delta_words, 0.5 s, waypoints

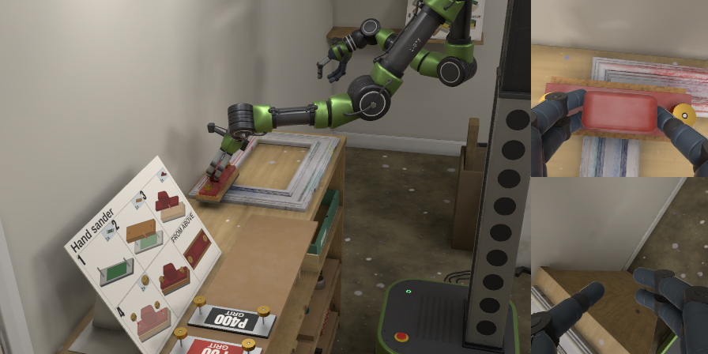R 203 755 2320, -43 86 27, 87 32 38, 28, tips 0 -24 145, 12 22 146, -12 22 147. L -165 832 1716, -46 87 17, 30 -3 95, 58, tips 0 38 145, 12 -38 146, -12 -36 146. Base. Camera 1781, -1 45 89, 100 3 0

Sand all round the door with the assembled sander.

R right 1 open 1t500500500i500500500m500499500 L right 135 down 1 near 43 tipaway 0 close 15t500472493i500525494m500523495 B500500500
